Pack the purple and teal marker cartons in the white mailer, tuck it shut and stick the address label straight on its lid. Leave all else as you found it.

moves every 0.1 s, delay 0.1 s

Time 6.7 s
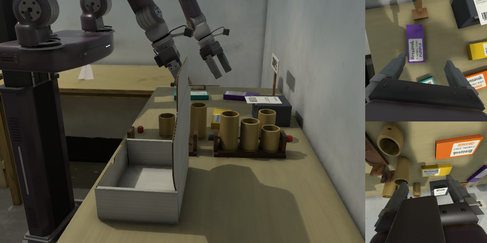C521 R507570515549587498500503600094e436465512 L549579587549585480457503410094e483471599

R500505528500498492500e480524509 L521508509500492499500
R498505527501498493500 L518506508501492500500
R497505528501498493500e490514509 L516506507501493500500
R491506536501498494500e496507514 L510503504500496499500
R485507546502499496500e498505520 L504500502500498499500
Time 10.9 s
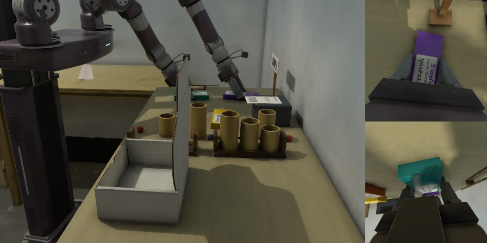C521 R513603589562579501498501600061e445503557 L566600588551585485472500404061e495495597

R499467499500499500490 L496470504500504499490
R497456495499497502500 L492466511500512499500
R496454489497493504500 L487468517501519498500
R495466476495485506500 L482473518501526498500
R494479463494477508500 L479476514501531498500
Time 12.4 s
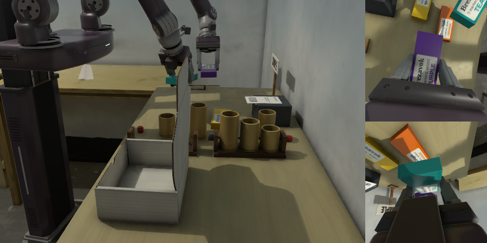C521 R502571537518582554405500533061e450468505 L526572583496585447401502512061e485467608

R496496488504492498500 L484493495500509502500
hold
R499499500500499500500
R499499500
hold
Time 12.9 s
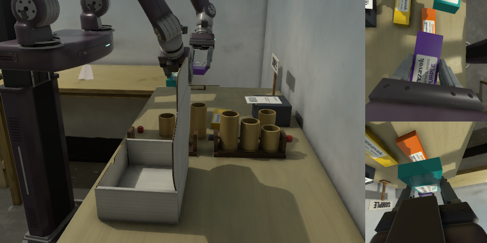C521 R501569533514579560402500522061e451469502 L520569581488585448403500522060e484466607

hold
B500496500
B499489501
L498498498 B498481503
B497473503
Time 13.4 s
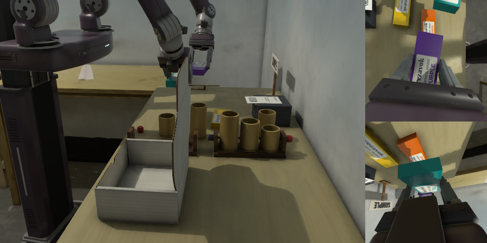C521 R500569529514579560402500522061e450469498 L519570578488585448402500522060e483466603

B496466504
B496459505
B496453505
B495448506
B494443507
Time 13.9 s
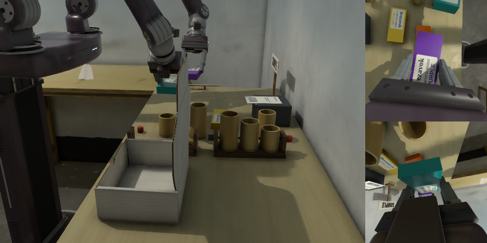C521 R493569508513579560402500520061e443469476 L511569557489585448402500520060e474466582

B494439507
B494436507
B493433507
B493431508
B494431508
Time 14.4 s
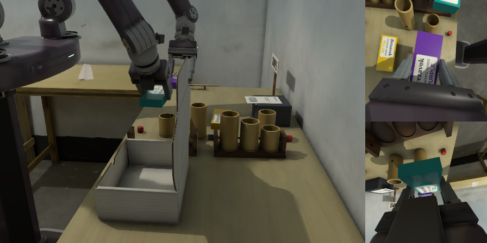C521 R483569476511579561401500517061e434469443 L500569526491585448402500517060e462466550

B494432508
B493433508
B493435507
B494437507
B495441507
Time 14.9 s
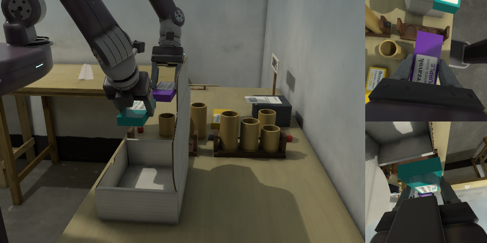C521 R474569444509579561401500514061e426469409 L489569494492585447401500514060e451466516

B495447506
B495452505
B496458505
B496464504
B497471503
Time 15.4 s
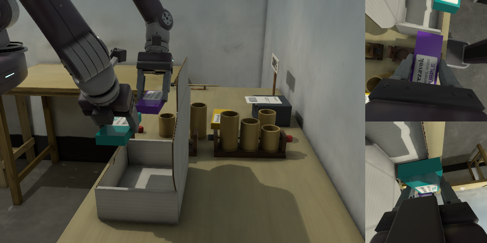C521 R468569420508579561401500512061e421469385 L482569471493585448401500512060e444466493

B498479502
B499487502
B499494501
hold
hold
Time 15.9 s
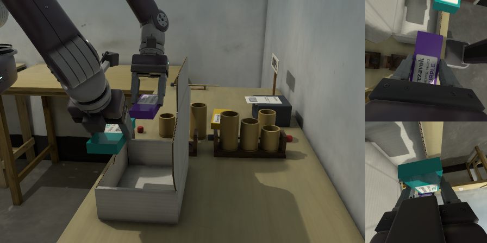C521 R467569415508579561401500512061e420469379 L481569465494585447401500512060e442466487

hold
hold
hold
R512510502500499500500
R525521506
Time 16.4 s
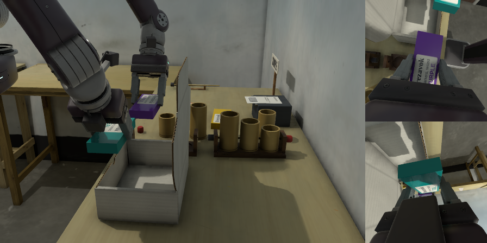C521 R469571415507579561401500511061e422471380 L480569466494585447401500512060e442466487

R531527508500499500500
R531530507500499499500
R523535505
R513537503501500499500
R505533501
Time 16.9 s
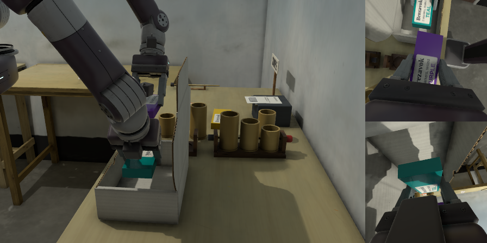C521 R483590419504579562400499508061e435491382 L481569466494585447401500512060e442466487

R501528499
R500523499
R499517499
R499509499
R499502499499500499519
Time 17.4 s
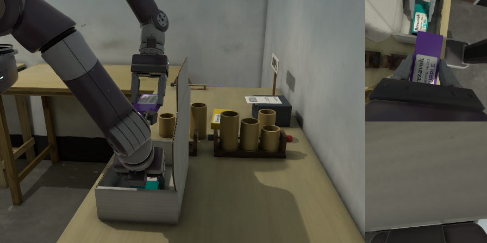C521 R484601419505578562400500509061e437502382 L481569466494585447401500512060e442466487

hold
R498499500500500500500
hold
R499496500
R499481499
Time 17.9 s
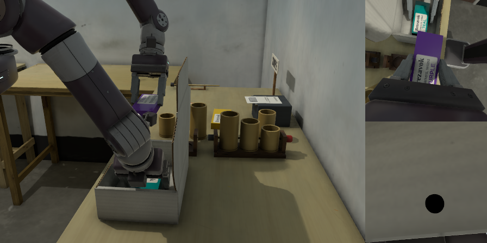C521 R483600419505579561400500509080e437501382 L481569466494585447401500512060e442466487

R496465500500500500460
R486458501
R476457500
R472462495495497497500
R474469489488494493500
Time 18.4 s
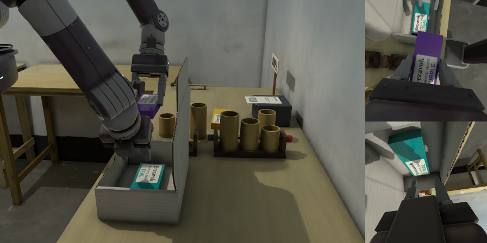C521 R475581418507581559400503508040e428479382 L481569466493585447401500512060e442466487

R484481479480491489500
R495490470474489485500
R501493464470486481500
R503492460467484478500
R504490461468483475500
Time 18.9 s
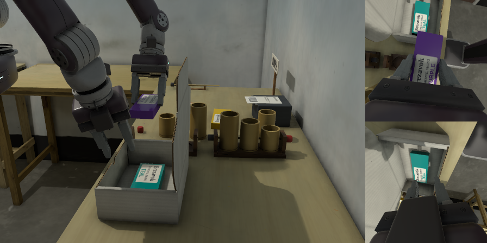C521 R472574402527595518408530477040e416463386 L481569466493585447401500512060e442466487

R505488464470480473500
R504488465471479473500
R503490466473480475500
R502493479483488484500
R499497492494496494500
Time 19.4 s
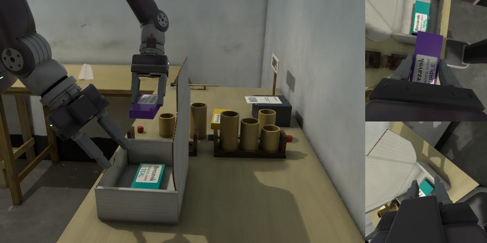C521 R475568386564577493441543432040e416458387 L481569466494585447401500512060e442466487

hold
R499499499
R500498497498498498500
R502493486490488490500 L499499500
R503488476482476481500
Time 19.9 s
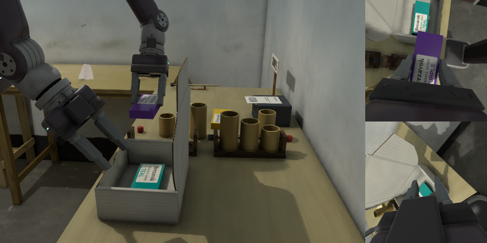C521 R476566381573568494456540420040e416459385 L481569466494585447401500512060e442466487

R502487473479470478500
R502487475480468478500
R505488479481467479500 L499499500
R509489484482465481500
R517491491483462486500
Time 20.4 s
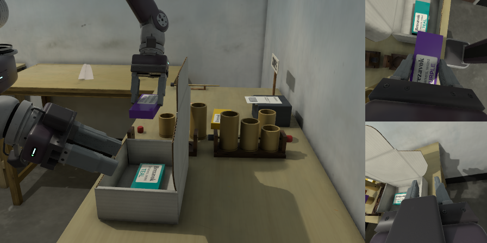C521 R479561371588542524519514403040e417468361 L481569466494585447401500512060e442466487

R523493496484460491500
R524495498485459496500
R523496498485460500500
R521498496485461505500
R519499495485463510500
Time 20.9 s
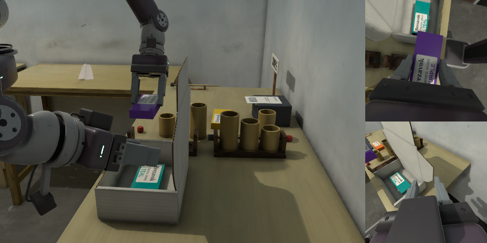C521 R492558370553550569582490444040e425474349 L481569466494585447401500512060e442466487

R516499494485468511500
R513499495487474510500
R509499497491480508500
R505499498494486505500 L498499498
R502500499496493502500 L497499485
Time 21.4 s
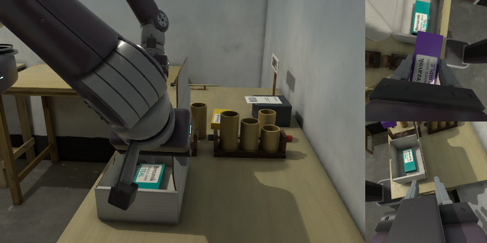C521 R499558367508570571599499489040e436487350 L481570465494585447401500512060e442466487

L496499470
L496500460499499499500
L495500456
L494500454
R499499500 L495500454500499500500
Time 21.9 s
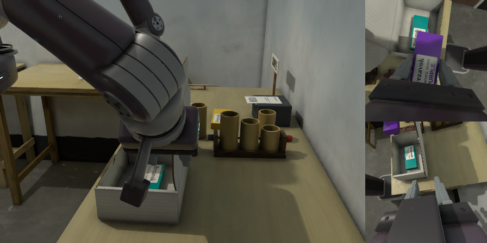C521 R499559367507571570600499491040e437488350 L478570444494585447401500511060e442464474

L495500455500498500500
L495500455
L495500461
L496500469500499500500
L498499483
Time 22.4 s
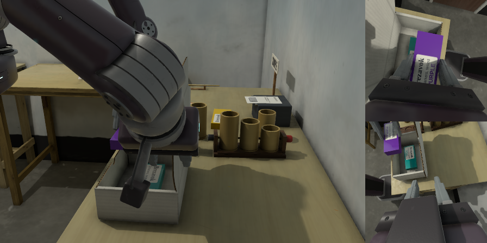C521 R499559367507571570600499491040e437488350 L476571421495585448400500509060e441465460

hold
hold
L499499501
hold
hold
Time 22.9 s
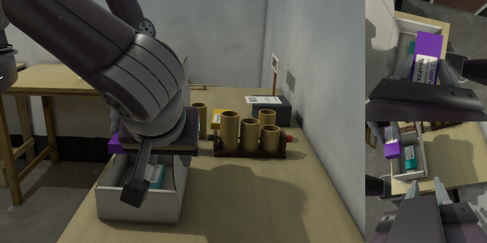C521 R499559367507571570600499491040e437488350 L476571420495585447400500509060e441465459

R498498501
R498498502
hold
hold
hold
L512507494500501500500
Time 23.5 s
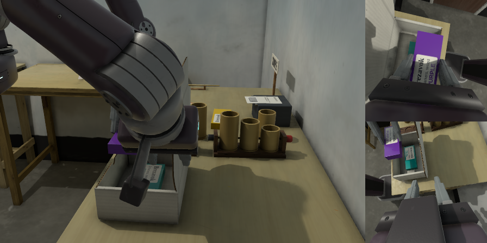C521 R499558367507571570600499491040e437488350 L476571420495585447400500509060e441465459

L523517487
L520528489500501499500
L512534494
L504533498499500499500
L500527500
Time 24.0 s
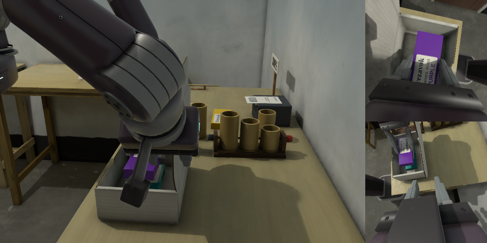C521 R499559367507571570600499490040e437488350 L485586415494585447401499511060e449481456

L499521501
L499516501
L499509501
L498503501500500500520
hold
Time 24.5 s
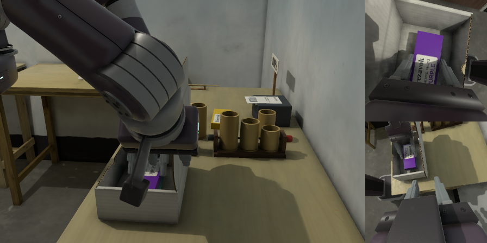C521 R499558367507571570600499491040e437488350 L485594415494585447401500511062e451487455

R498499501
hold
L499496501
L499481501
L496465501500500500460
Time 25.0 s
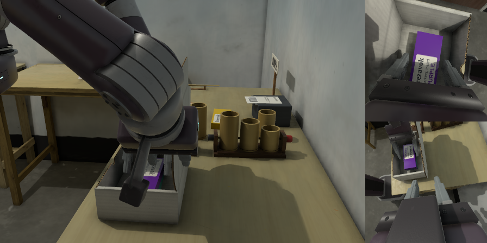C521 R499559367507571570600499491040e437488350 L485591415495585447401500510080e450484456

L486458502
L476457504
R499499501500500500500 L474461515503502497500
R499499501 L478469527507505494500
L490480537512509489500
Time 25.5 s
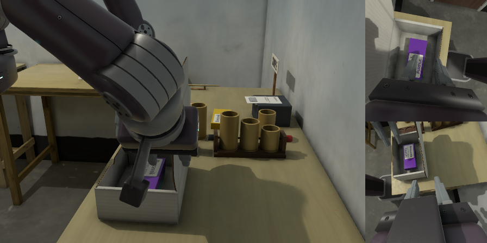C521 R499558367507571570600500491040e437488350 L475570422498587452401505513040e438462459

L503490542517512484500
L508496539520515478500
L509496533522518473500
L508495526520517474500
L506495522518514477500
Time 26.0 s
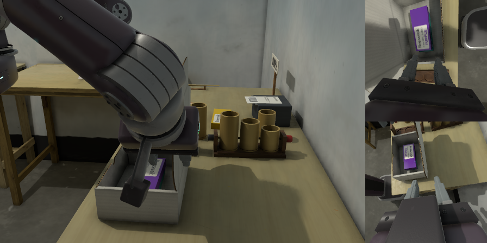C521 R499559367507571570600500491040e437488350 L479566441528594480418534546040e427453461

L505496522517512480500
L504497520514512482500
L504497516511513484500
L504496515510512485500
Re500500500 L504496516510512485500e475518510
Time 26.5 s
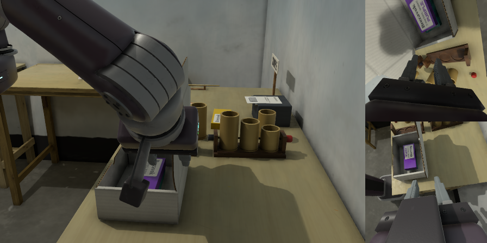C521 R499558367507571570600500491040e437488350 L482564450555583492446543572040e409461465

L504495517510514483500e488509509
L505494515509516482500e499503508
L505494514509518482500e505503509
Re501501500 L506494516511522480500e515505513
Re500502500 L508492517513527476500e526507520
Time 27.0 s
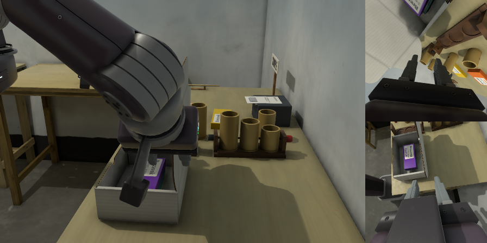C521 R499558367507571570600500491040e437488350 L486561459577562483489539591040e408465471

Re500503500 L513491512513531476500e532512527
L519492503513535479500e529517530
L522493498513538481500e528518529
Re500501500 L521493497513539483500e527519527
L521494497513539488500
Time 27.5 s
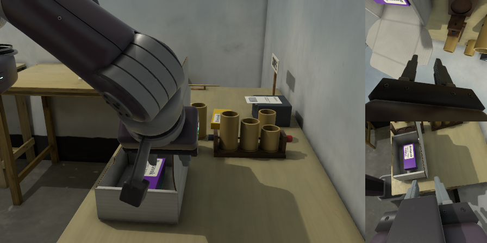C521 R499558367507571570600500490040e437488350 L496557460571540442560508579040e424473486

L520497498514540493500
L519498499516540499500
L517499501517538504500
L514500502517534506500
L512500503515529506500
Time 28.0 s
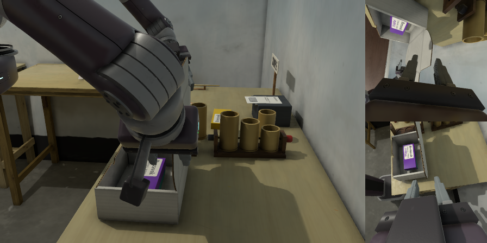C521 R499559367507571570600499490040e437488350 L506557459517560422598495518040e442481491

L509500503512523505500
L507500502509517503500
L504499501505510501500
L500499500
hold
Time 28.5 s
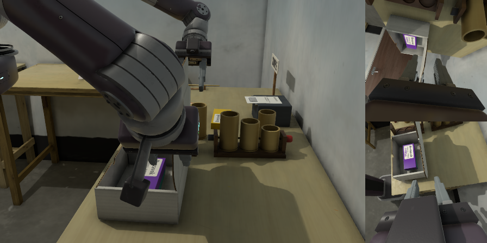C521 R499559367507571570600500491040e437488350 L510557461493571430599500490040e451491489

L498499499500500500500
hold
R499499500500500500490 L499500500500500500490
R499503505 L499504497
R499508512 L499510492
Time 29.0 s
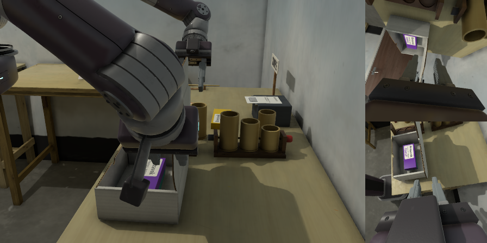C521 R499560369507571570600500491030e437488351 L510558459493571430599500490030e451492488

R499508512 L499510492
Re502504503 Le504499499
hold
hold
hold
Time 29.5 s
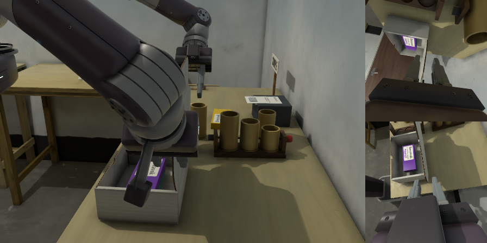C521 R499561371507571570600500491030e437489352 L510561458492571430599500489030e452492487

R499500502501500500488 L499500499500500500488
R500506508 L499506495
R500511513 L498511490
R500512514500501500500 L498512488
R499510512500502500500 L497510489499499500500
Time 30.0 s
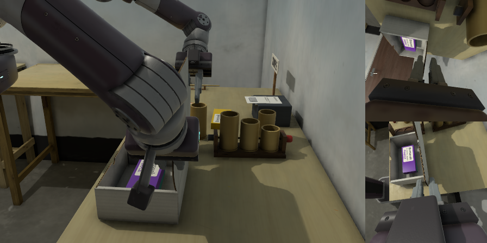C521 R500566376507571571599500490018e438491354 L510565453492571430599500490018e453494485

R496505507500506500500 L495505494500494499500
R494500503500511500500 L493500499501489499500
R491498501499514500500 L491498500501485500500
R491498502499516500500 L491498500500483500500
R491499503499518500500 L491498499500482500500
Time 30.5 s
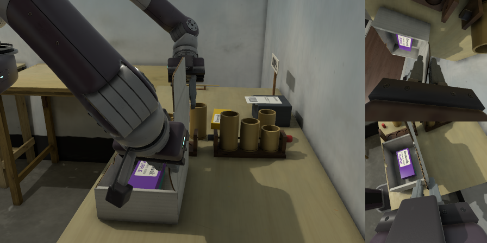C521 R497567378522571567595500469018e434481356 L507566452508571430599500512019e447484485

R491499504499520500500 L490499498501481500500
R490499505499522501500 L489499496501479500500
R490499506500522501500 L489498495501478501500
R491499507500523500500 L490498495501477501500
R492499508499524501500 L491499494501476500500
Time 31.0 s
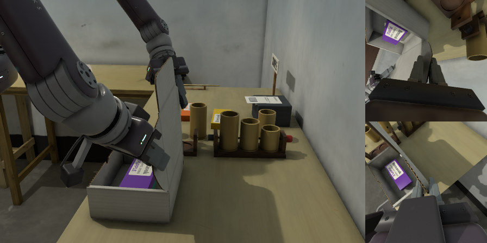C521 R493567381547572552574500433019e426470362 L502566451535572440586500551019e437472481

R493499509499524501500 L492499492501476500500
R494498511500524500500 L492499490500476501497
R496499512500524500500 L493500489500476501503
R497498511499523500500 L494499490501477500500
R498498511499523501500 L496498490501477500496
